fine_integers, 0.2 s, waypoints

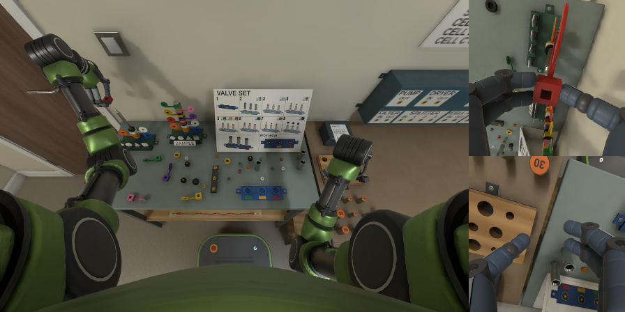R 384 -388 915, 0 -1 -100, -38 93 -1, 38, tips 0 -28 145, 12 27 147, -12 27 147. L 646 508 1043, -6 0 -100, 100 7 -6, 21, tips 0 20 129, 12 -18 130, -12 -20 130. Base. Head 0 60. Camera 101 3 1551, 50 0 -87, 0 -100 0
38447,-38786,91540,6068,-30814,91,3791,0,-2793,14530,1151,2707,14698,-1151,2710,14673,64583,50849,104300,-21151,-22666,628,2101,0,1955,12890,1151,-1761,12986,-1152,-1951,13028,0,0,0,-11,10472

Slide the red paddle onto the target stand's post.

38441,-38876,91496,6065,-30813,92,3766,0,-2800,14526,1152,2697,14704,-1152,2721,14667,64587,50679,103560,-21107,-22617,743,639,0,1079,12423,1152,-1142,12682,-1151,-1285,12687,0,-28,2,-14,10469
